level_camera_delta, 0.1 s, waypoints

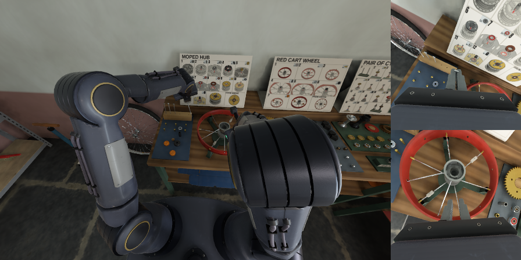R 183 548 388, 2 91 41, 92 -17 34, 15. L -50 469 589, -2 81 59, 95 -17 25, 2. Base. Head 5 52. Camera 679, 0 79 62, 100 0 0

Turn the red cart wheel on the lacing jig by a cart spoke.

R516497515497474507499 L527510489480486491498 B500500500 E498500
